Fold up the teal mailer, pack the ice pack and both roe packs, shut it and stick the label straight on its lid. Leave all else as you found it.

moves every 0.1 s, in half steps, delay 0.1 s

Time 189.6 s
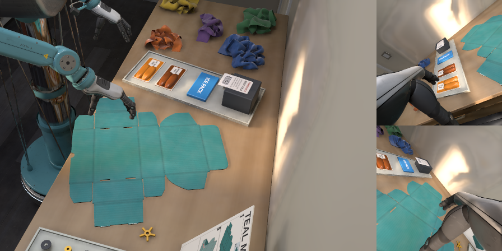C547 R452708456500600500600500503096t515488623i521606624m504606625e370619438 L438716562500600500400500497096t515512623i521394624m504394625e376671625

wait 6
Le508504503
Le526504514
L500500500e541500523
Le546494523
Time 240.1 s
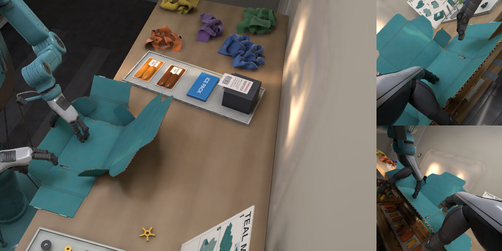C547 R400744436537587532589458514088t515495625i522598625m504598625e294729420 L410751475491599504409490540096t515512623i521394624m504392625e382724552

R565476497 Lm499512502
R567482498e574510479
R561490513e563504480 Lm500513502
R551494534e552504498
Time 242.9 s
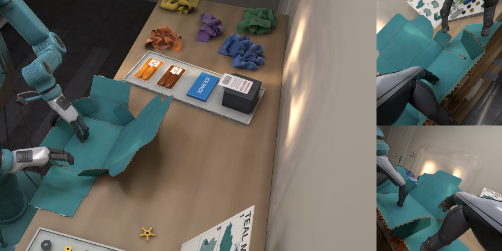C547 R407740428532586541593464504089t516495624i522598625m504599625e299725401 L410751475490599504409490540096t515512623i521394624m504394625e382724552

R437526436528512518500t499499500i500501500
R437524436528512518500
R437524436528512518500 L495516504
R443528438529512515500
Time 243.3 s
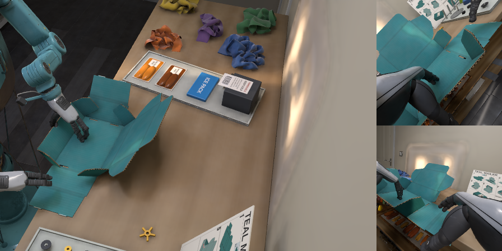C547 R395745417526580554596475491090t515494624i522599625m504599625e288719397 L410751475490599504409490540096t515512623i521394624m504394625e382724552

R452534443529514515500e469486505
R467546452529514511500 Lm499508502
R482558462528512507500
R498560486517508503500 Lm500507502
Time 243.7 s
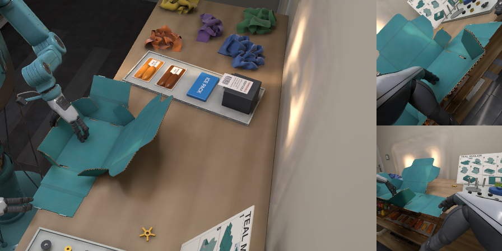C547 R384753404525568569596489476090t515494624i522599625m504599625e282717399 L410751475491599504409490540096t515512623i521394624m504394625e382724552

R508554512507504501500 Lm500507502
R513534534
R515512542
R515472537
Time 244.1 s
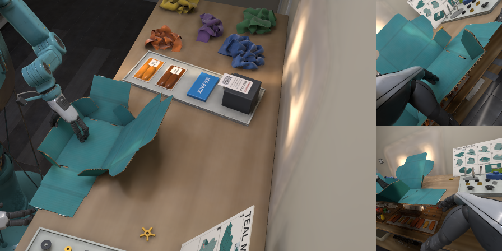C547 R385762406526564573596491473090t515494624i522599625m504599625e284720402 L410751475491599504409490540096t515512623i521394624m504394625e382724552

R515436528
R526418523503500501500 Lm500506502
R538418524504498500500
R557430529509498500500
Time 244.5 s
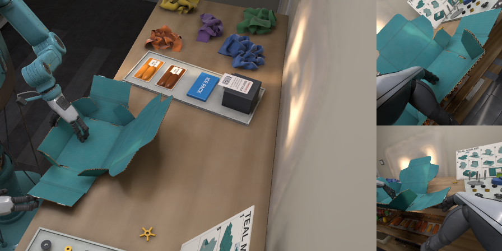C547 R389751413526564573596492473090t515494624i521599625m504599625e284719400 L410751475491599504409490540096t515512623i521394624m504394625e382724552

R575442534514498502500
R590456533515498504500i500501500
R598468530511498506500
R602484525507500510500i500501500e612520499
